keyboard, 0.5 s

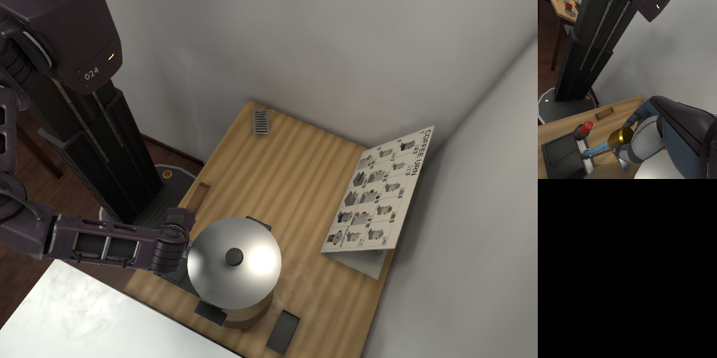R -166 822 290, 0 100 0, -4 0 100, 14, tips 13 19 104, 13 55 105, 5 37 60, -8 34 54, -18 33 49. Base. Camera 1152, 4 88 47, 100 -5 0

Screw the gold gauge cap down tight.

> d1 r1 e38 x14 thumb 0 3 -1 index 0 -3 -1 middle 0 0 -3 ring 0 0 -1 little 1 1 -2
